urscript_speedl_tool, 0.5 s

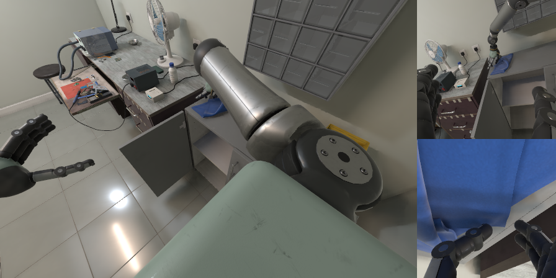R 34 562 797, 4 94 34, -99 0 11, 31, tips 0 -1 140, 23 104 128, 0 48 147, -23 49 147. L -364 304 229, 55 8 83, 73 43 -53, 126, tips 0 76 145, 23 -74 147, 0 -74 147, -23 -74 147. Camera 1392, 0 78 63, 100 0 0

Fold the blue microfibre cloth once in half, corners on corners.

speedl(in_tool([0.003, -0.001, 0.011, -0.05, 0.00, 0.00]), a=5) # right
rq_move(183) # right
set_thumb([0.000, 0.000, 0.000]) # right
set_index([0.000, 0.000, 0.000]) # right
set_middle([0.000, 0.000, 0.000]) # right
set_ring([0.000, 0.000, 0.000]) # right
speedl(in_tool([0.000, 0.000, 0.000, 0.00, 0.00, 0.00]), a=5) # left
rq_move(0) # left
set_thumb([0.000, 0.000, 0.000]) # left
set_index([0.000, 0.000, 0.000]) # left
set_middle([0.000, 0.000, 0.000]) # left
set_ring([0.000, 0.000, 0.000]) # left
